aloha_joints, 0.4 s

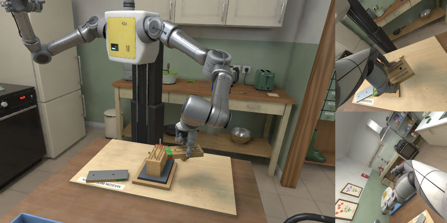R joints 43 44 -1 120 -106 61 -80, 556 -80 1474, 5 100 -3, 98 -6 -18, 104, tips 9 -10 133, 25 112 135, 7 113 135, -11 113 131. L joints 12 70 -24 61 -85 104 26, 378 597 957, 0 0 -100, 71 70 0, 34, tips 13 -16 134, 16 -84 135, 7 -49 68, -11 -47 60. Torso joints 903. Camera 1005 912 1370, -78 -51 -35, -56 83 4
[0.207, 1.228, -0.418, 1.057, -1.488, 1.809, 0.450, 0.33, 0.013, -0.016, 0.134, 0.016, -0.084, 0.135, 0.007, -0.049, 0.068, -0.011, -0.047, 0.060, 0.746, 0.764, -0.011, 2.086, -1.854, 1.066, -1.389, 1.00, 0.009, -0.010, 0.133, 0.025, 0.112, 0.135, 0.007, 0.113, 0.135, -0.011, 0.113, 0.131, 0.903]

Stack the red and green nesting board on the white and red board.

[0.342, 1.310, -0.673, 1.281, -1.545, 1.809, 0.247, 0.18, 0.013, -0.041, 0.129, 0.019, -0.059, 0.130, 0.007, -0.048, 0.068, -0.011, -0.047, 0.060, 0.746, 0.764, -0.011, 2.086, -1.853, 1.065, -1.390, 1.00, 0.009, -0.010, 0.133, 0.025, 0.112, 0.135, 0.007, 0.113, 0.135, -0.011, 0.113, 0.131, 0.904]
